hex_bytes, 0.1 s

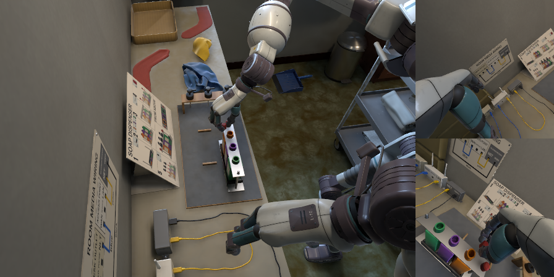R 63 862 701, 0 100 0, -96 0 -30, 7, tips 22 43 153, 34 71 155, 9 70 155. L 122 540 163, 0 100 0, 100 0 -2, 119, tips 21 13 152, 30 -130 154, 6 -130 154. Base. Camera 1054, 0 81 59, 100 0 0

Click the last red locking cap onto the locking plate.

92480F801800800800FFF800800800800800800800800800800800800800800800000800800800800800800800800800800800800
